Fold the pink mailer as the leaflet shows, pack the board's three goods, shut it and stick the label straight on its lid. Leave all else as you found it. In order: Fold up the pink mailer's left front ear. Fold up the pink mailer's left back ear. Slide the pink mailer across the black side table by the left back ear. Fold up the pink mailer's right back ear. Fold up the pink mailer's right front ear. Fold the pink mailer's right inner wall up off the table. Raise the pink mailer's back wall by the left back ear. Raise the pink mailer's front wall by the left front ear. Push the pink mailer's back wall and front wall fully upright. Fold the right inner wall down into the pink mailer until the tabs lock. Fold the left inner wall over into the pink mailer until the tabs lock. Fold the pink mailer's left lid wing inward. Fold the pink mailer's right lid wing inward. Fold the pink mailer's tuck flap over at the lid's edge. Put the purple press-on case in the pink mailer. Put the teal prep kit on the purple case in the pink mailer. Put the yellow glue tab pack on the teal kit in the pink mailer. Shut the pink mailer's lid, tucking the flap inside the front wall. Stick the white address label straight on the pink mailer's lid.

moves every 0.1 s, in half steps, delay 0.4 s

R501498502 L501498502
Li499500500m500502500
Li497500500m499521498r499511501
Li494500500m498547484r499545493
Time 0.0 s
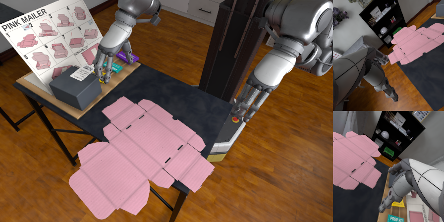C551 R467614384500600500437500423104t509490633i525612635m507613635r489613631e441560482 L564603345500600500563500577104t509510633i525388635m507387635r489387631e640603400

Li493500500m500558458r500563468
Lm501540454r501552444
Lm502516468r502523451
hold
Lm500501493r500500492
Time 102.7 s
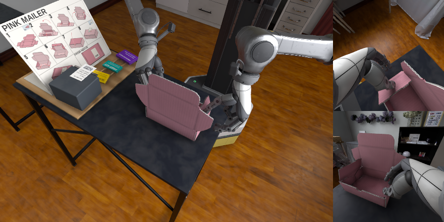C551 R503625374545581461454484413019t516533634i526569636m507567635r489543572e460555489 L541621342444583506435452558039t514479635i526424635m507424635r489456571e639568372

L485536507493492475500t500500501
L490532502492492473500
Rt500498501 L496528500493492470500t500499500
L497524497494492468500t500498499e429486513
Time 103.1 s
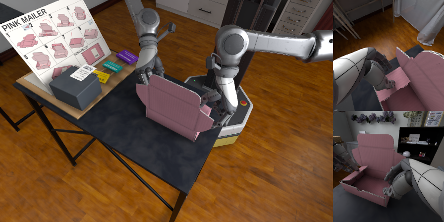C551 R503625374545580461454484413019t516533634i526569636m507568635r489543572e460555489 L537626345454589496427465559038t514478634i526424635m507424635r489456571e628570375

Rm498509505 L498522496493492466500
L500520496491494467500t500498499
Rm498510505 L503516497491494471500t500498500
L504510498494496483500
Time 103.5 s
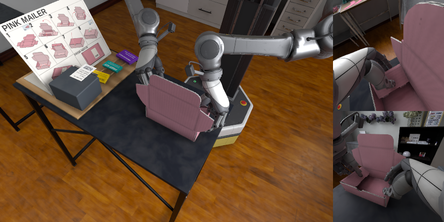C551 R503625374545580461454484413019t516533634i526569636m507568635r489543572e460555489 L536632345473596489419483556037t514477635i526424635m507423635r489456571e615569378

Lt500498500
Rt500498500 L504504498499500498500
hold
Rt500498500 Lt500498500
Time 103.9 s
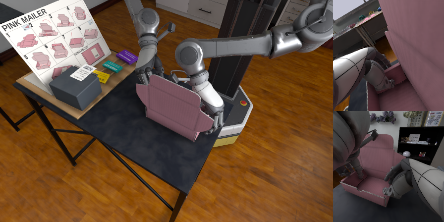C551 R503625374545580461454484413020t516533634i526569636m507568635r489543572e460555489 L537635344492598483415502553036t514476634i526424635m507423635r489456571e603567382

Rm498511505 Lt500499500m500501500
L502502504501500497500t500501500i500504500m500504500
L502502508499498494500i500505500m500505500
L500502509m500505500
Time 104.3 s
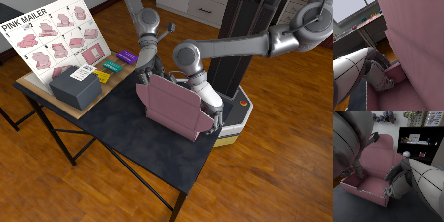C551 R503625374545580461454484413020t516533634i526569636m507568635r489543572e460555489 L537635344492598483415503553036t514476634i526424635m507424635r489456571e603567382

Rm499511505 L498502505498500496500i500505500m500505500
Li500505500m500505500
Rm499512505 L502502499501502502500i500505500m500505500
L504502498506502508500i500505500m500505500
L507502497508502514500i500505500m500505500
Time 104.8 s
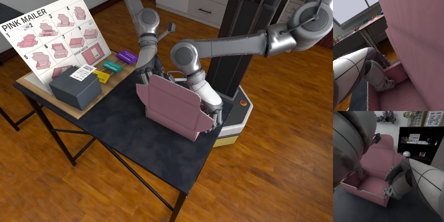C551 R503625374545580461454484413020t516533634i526569636m507568635r489543572e460555489 L537635345495598482415505552032t514477634i526428635m507429635r489456571e601568383

L506500495510502517500t500496500i500501500m500501500
L506500495511504519500t502481497i499506498m499506497r500500498
Rt500497501 L507500497514506520500t503468491i498511495m499511494r500500497
L508498494512506521500t504465487i497516493m499515492r500500497e545500479
